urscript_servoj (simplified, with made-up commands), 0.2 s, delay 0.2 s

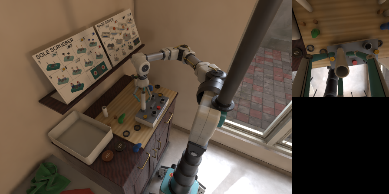R joints 82 51 -78 111 -94 98 9, 438 -172 199, 0 -2 -100, -64 -77 2, 44, tips 0 -28 199, 25 14 199, -24 15 199. Torso joints 496. Base. Camera 44 551 1019, 33 -64 -69, -89 -46 0
servoj([1.4256, 0.8925, -1.3676, 1.9445, -1.6409, 1.7087, 0.1658])
rq_move(191)
set_thumb([0.000, -0.028, 0.199])
set_index([0.025, 0.014, 0.199])
set_middle([-0.024, 0.015, 0.199])
set_torso([0.496])
set_base([0.000, 0.000, 0.0000])

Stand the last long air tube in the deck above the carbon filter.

servoj([1.4806, 0.8832, -1.3327, 1.9358, -1.5826, 1.7696, 0.1713])
rq_move(187)
set_thumb([0.000, -0.030, 0.200])
set_index([0.026, 0.015, 0.200])
set_middle([-0.026, 0.015, 0.200])
set_base([0.000, 0.000, -0.0001])
